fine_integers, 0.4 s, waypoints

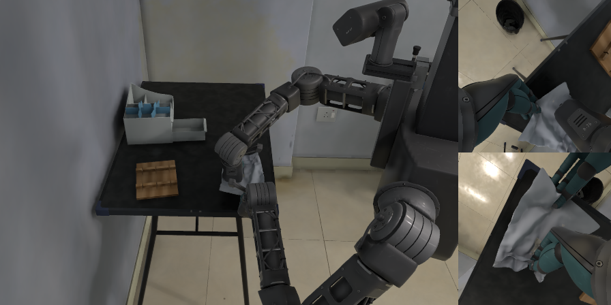R 525 -148 834, 26 -88 -39, -11 37 -92, 0, tips 13 40 125, 17 51 125, 7 44 64, -10 43 57. L 451 -35 826, 27 -93 -26, -13 -30 95, 0, tips 18 -46 125, 22 -58 128, 5 -38 121, -13 -47 122. Base. Camera 175 896 1737, 27 -74 -61, -94 -35 2
52506,-14816,83352,-3586,24704,-16377,0,1289,4048,12456,1664,5110,12544,653,4424,6406,-991,4252,5681,45128,-3476,82605,18421,671,3501,0,1841,-4631,12476,2222,-5753,12759,489,-3845,12093,-1296,-4665,12166,0,0,0

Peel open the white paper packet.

52421,-14634,83526,-3957,27216,-12546,967,1510,2966,12414,1451,6447,12523,655,4336,7420,-986,4009,6592,45122,-3522,82603,18297,731,3587,0,2249,-9146,9514,1793,-2235,10986,582,-3394,11807,-1294,-4653,12160,14,-37,-2
